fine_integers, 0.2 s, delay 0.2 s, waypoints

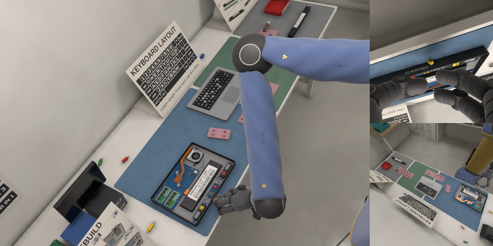R 581 191 64, 72 15 -68, 5 96 27, 9, tips 0 -16 158, 15 15 160, -15 15 160. Base. Camera 157 596 1239, 52 -38 -77, -72 -68 -14
58106,19066,6433,1959,23228,2926,881,0,-1631,15848,1517,1519,16007,-1517,1481,16012,0,0,0

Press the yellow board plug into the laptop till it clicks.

58106,21984,6359,999,23347,3317,847,0,-1593,15766,1517,1539,16020,-1517,1499,16025,-1397,1444,-698
